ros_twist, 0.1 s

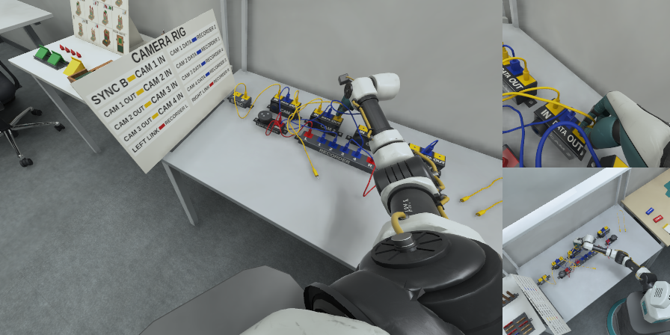R 510 -669 868, 15 15 -98, 73 -69 1, 0, tips 18 45 123, 17 52 124, 7 43 69, -9 40 61, -21 40 55. Base. Head -29 50. Camera 88 -40 1402, 52 -31 -80, -48 -88 3

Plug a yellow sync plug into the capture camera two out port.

twist: {linear: {x: 0.000, y: 0.000, z: 0.000}, angular: {x: 0.00, y: 0.00, z: 0.00}}
gripper: {position: 0.000}
thumb: {thumb_x: 0.000, thumb_y: 0.000, thumb_z: 0.000}
index: {index_x: 0.000, index_y: 0.000, index_z: 0.000}
middle: {middle_x: 0.000, middle_y: 0.000, middle_z: -0.012}
ring: {ring_x: -0.010, ring_y: 0.000, ring_z: -0.009}
little: {little_x: 0.000, little_y: 0.006, little_z: -0.014}
cmd_vel: {linear: {x: 0.000, y: 0.000}, angular: {z: 0.00}}
head: {pan: 0.00, tilt: 0.00}
